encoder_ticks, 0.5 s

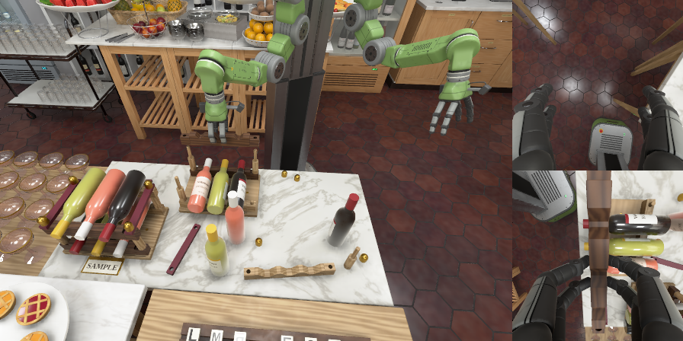R joints 60 -23 66 74 112 158 75, 267 -512 226, 1 0 -100, 92 -40 1, 17, tips 19 -15 145, 18 18 145, -18 18 145, -18 -15 144. L joints 6 -21 67 73 140 118 -128, 550 243 267, 40 4 -92, 13 -99 1, 126, tips 18 74 147, 18 -74 147, -18 -74 147, -18 74 147. Torso joints 839. Base. Camera 976 -662 809, -64 26 -73, 37 93 0
2726,1783,2799,2892,3318,3847,2903,17,19,-15,145,18,18,145,-18,18,145,-18,-15,144,2111,1811,2813,2879,3644,3387,593,126,18,74,147,18,-74,147,-18,-74,147,-18,74,147,839,0,0,2048

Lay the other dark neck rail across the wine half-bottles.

2727,1795,2762,2907,3328,3829,2925,2,19,12,130,18,-22,120,-18,-22,121,-18,22,120,2112,1810,2813,2880,3644,3387,593,126,18,74,147,18,-74,147,-18,-74,147,-18,74,147,839,0,0,2048
